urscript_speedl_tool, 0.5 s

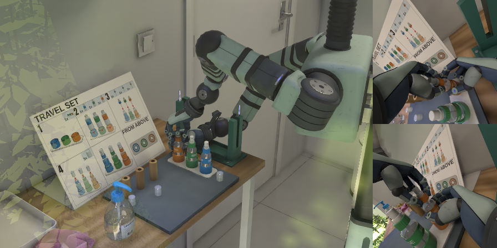R -28 884 1475, -31 4 -95, -95 0 31, 24, tips 10 21 104, 18 57 105, 2 57 105, -8 36 47. L -28 851 1472, 0 100 -1, 97 0 -23, 17, tips 13 -25 104, 20 -55 105, 5 -54 105, -8 -34 54. Base. Camera 953, 0 48 88, 100 0 0

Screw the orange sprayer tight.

speedl(in_tool([0.000, 0.000, 0.001, 0.00, 0.00, 0.00]), a=5) # right
rq_move(225) # right
set_thumb([0.000, 0.000, 0.000]) # right
set_index([0.000, 0.000, 0.000]) # right
set_middle([0.000, 0.000, 0.000]) # right
set_ring([0.000, 0.000, 0.000]) # right
speedl(in_tool([0.000, 0.001, 0.003, -0.01, 0.00, 1.97]), a=5) # left
rq_move(251) # left
set_thumb([0.000, -0.006, -0.001]) # left
set_index([-0.001, 0.006, -0.003]) # left
set_middle([0.000, 0.005, -0.002]) # left
set_ring([0.000, 0.000, -0.005]) # left
set_base([0.000, 0.000, 0.000])
